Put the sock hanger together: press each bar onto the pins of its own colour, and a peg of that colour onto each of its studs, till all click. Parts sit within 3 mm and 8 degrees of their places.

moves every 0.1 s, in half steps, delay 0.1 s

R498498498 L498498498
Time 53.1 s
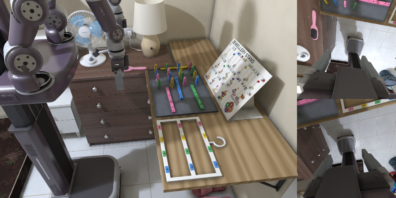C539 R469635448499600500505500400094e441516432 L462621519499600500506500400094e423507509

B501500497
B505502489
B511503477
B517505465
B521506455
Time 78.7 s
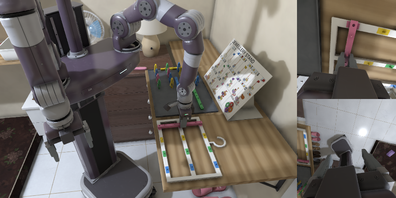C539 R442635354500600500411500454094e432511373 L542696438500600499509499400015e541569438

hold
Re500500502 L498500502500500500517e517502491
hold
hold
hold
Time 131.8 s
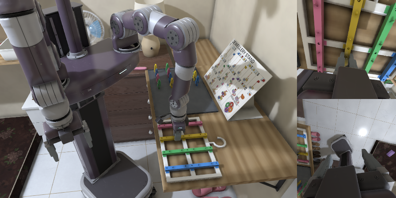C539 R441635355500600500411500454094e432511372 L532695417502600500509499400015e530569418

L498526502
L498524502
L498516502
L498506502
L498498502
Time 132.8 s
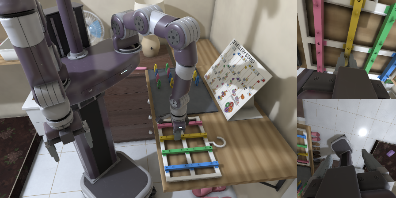C539 R441635355500600500411500454094e432510372 L532694417501600500509500400015e530568418

hold
L500502500
L500504500
hold
L498500502
hold
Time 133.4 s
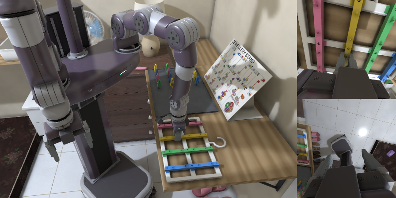C539 R441635354500600500411500454094e432510372 L532695417501600500509500400015e530568418

hold
L498498502500500502515
hold
hold
hold
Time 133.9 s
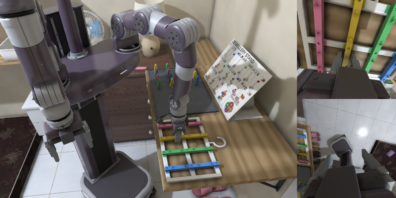C539 R441635354500600500411500454094e432510372 L532695417501600500509500400030e530568418

hold
hold
L500496502
L501478506
L505458515
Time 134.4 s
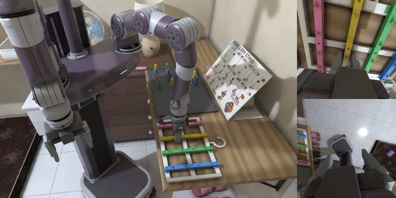C539 R442635354500600500411500454094e432510372 L532694417501600500509500400030e530567418

L514446540
L525446566
L534456589
L537470599
Re500500502 L541478604e560480586
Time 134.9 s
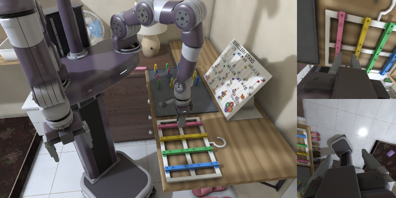C539 R441635354500600500411500454094e432510372 L538682432501600499509499400030e537556429

L540484602
L539490605
L539492605
L538492603
L540490602
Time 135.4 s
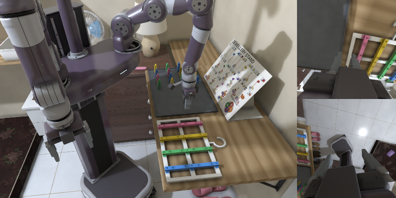C539 R442635355500600500411500454094e432511372 L548679458500600499509499400030e550552455

L540490602
L541490604
L541492604
L540492602
L540490602502500502500
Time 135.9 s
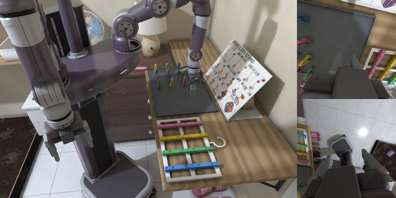C539 R442635355500600500411500454094e432511372 L558677484500600499509499400030e552551481

L543488604
L545488605
L543492604
L538498601
L535500595
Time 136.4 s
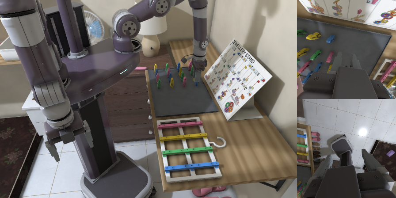C539 R442635355500600500411500454094e432511372 L570675513500600499509499400030e549553504

L524508573
L517510546
L508508521
hold
hold
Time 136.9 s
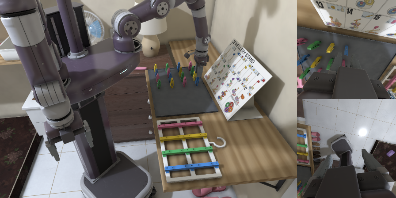C539 R442635355500600500411500454094e432511372 L575677524500600500509500400030e548557510

hold
L498498500
hold
hold
L497498496
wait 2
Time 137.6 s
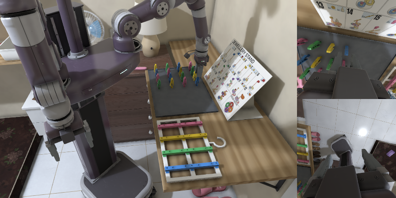C539 R442635355500600500411500454094e432511372 L575677524500600500509500400030e548558510

hold
L498520500500502500500
L498540502
L498544500
L498534500
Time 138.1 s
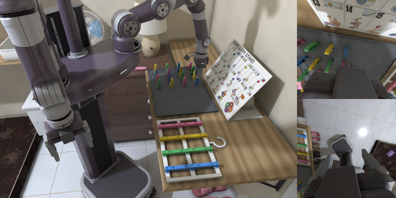C539 R442635355500600500411500454094e432511372 L575683524499600500508500400030e549564511

L498520498
hold
hold
hold
hold
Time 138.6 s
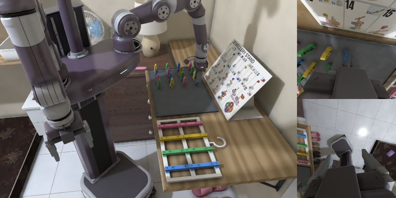C539 R442635355500600500411500454094e432511372 L575687524500600500508500400030e549566511

L498498500500502500470
hold
hold
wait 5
L496496499
hold
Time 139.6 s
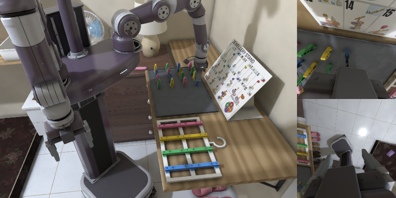C539 R442635355500600500411500454094e432511372 L575687524499600500507500400011e549566511

hold
hold
L498480498
L497464493
L496458468500502500500
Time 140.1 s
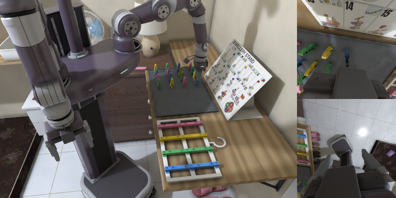C539 R442635355500600500411500454094e432511372 L575683524500600500507500400011e549563510

L492466438500508500500
L491474412500516500500
L490482396500524500500
L490486388500530500500
L488488386498532500500
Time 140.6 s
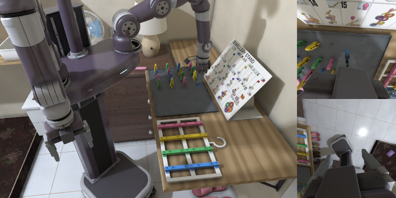C539 R442635355500600500411500454094e432511372 L573677502500600501491501400011e552554495

L488488386498534500500
L489490390498536500500
L489492390498538500500
L489492392498538500500
L490492394498540500500
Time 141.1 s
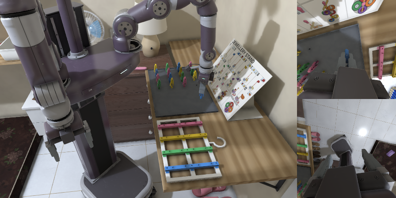C539 R442635355500600500411500454094e432511372 L571675476500600501463501407011e553551477

L488492398498538500500
L488492398498538498500
L490492398498538498500
L491490400498540500500
L491490400500540500500
